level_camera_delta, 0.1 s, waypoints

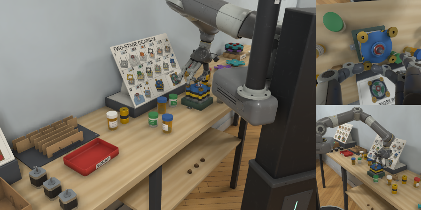R 210 539 1407, -19 97 -15, -76 -24 -60, 18, tips 0 -23 158, 30 95 176, 0 18 160, -30 95 176. Base. Camera 647, 1 44 90, 100 -1 0

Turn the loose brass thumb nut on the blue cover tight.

R501500498500498500485t500503499i500500500m500496498r500500500 B500500500
